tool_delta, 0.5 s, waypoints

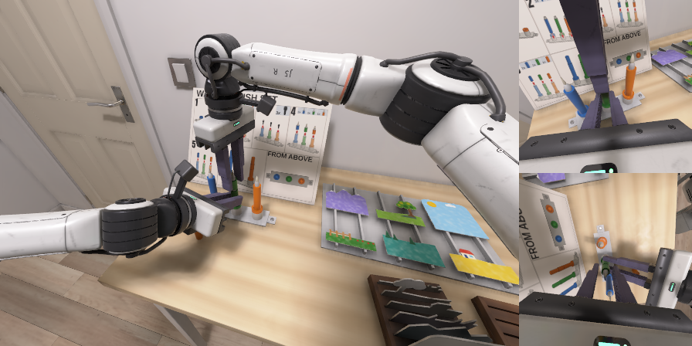R -64 300 355, 0 100 0, -54 0 -84, 33. L -67 358 350, 42 54 73, 86 0 -50, 18. Base. Head -12 38. Camera 1270, 0 62 79, 100 0 0

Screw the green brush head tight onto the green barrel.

R499500501500500500480 L499500501500500500496 B500500500
